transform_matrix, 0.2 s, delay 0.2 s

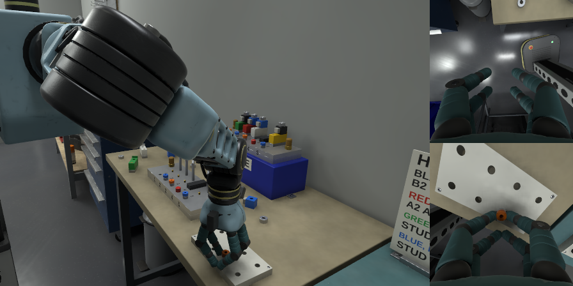R 258 -396 888, 0 0 -100, 34 -94 0, 11, tips 19 -14 131, 19 14 131, -19 8 129, -19 -6 129. L 246 449 1030, 0 0 -100, -25 -97 0, 32, tips 19 24 131, 19 -24 131, -19 -24 131, -19 24 131. Base. Camera -93 -752 1288, 64 71 -30, 74 -67 2
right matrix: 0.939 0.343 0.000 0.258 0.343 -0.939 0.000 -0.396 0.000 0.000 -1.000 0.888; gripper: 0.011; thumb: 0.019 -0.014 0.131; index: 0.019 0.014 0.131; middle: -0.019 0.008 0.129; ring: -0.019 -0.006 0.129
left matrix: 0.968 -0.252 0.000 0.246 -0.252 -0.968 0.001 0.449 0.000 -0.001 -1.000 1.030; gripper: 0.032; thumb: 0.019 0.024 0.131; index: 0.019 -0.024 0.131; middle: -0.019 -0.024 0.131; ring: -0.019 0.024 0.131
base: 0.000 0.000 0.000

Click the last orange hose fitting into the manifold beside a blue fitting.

right matrix: 0.939 0.343 0.000 0.265 0.343 -0.939 0.000 -0.368 0.000 0.000 -1.000 0.933; gripper: 0.000; thumb: 0.019 -0.008 0.129; index: 0.019 0.006 0.128; middle: -0.019 0.007 0.128; ring: -0.019 -0.005 0.128
left matrix: 0.968 -0.252 0.000 0.246 -0.252 -0.968 0.000 0.449 0.000 0.000 -1.000 1.030; index: 0.019 -0.023 0.131
